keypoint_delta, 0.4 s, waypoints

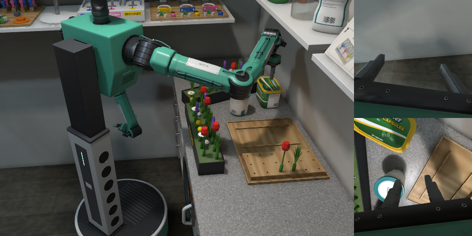R 441 784 1529, 6 100 6, 66 0 -75, 46. L -396 1352 1864, -54 44 72, 75 64 16, 110. Base. Camera 1939, -1 56 83, 100 2 0

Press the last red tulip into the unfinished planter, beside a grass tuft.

R499499403500501497491500490 L500500500 B500500500
